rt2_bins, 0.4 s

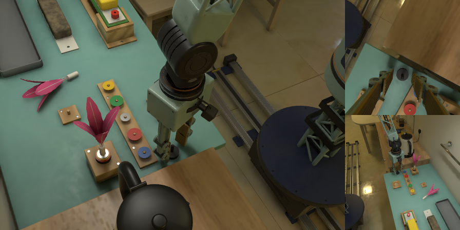R 741 -21 41, 0 0 -100, 94 34 0, 56. Base. Camera 1017 366 829, -33 -48 -81, -88 46 8

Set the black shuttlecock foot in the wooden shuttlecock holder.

0 128 128 122 128 128 128 174 128 128 128
